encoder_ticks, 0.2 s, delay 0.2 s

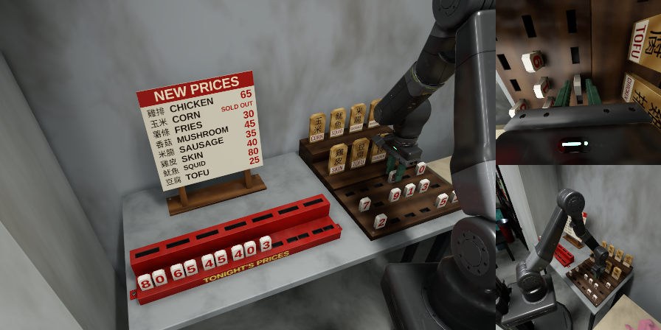R joints -8 44 99 0 36 -103, 506 -4 19, 0 0 -100, 93 36 0, 28. Torso joints 490. Base. Camera -294 399 685, 79 5 -61, 3 -100 -5
1959,2554,3174,2049,2462,873,28,490,0,0,2048

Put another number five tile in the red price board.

1959,2561,3175,2049,2457,873,0,490,0,0,2048
